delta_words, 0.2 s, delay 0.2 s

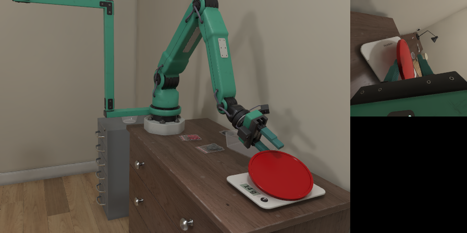R 301 312 789, 55 40 -74, 2 -88 -47, 46. Camera 408, 1 27 96, 100 -5 0

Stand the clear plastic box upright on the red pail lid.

R left 1 down 31 away 7 ccw 1
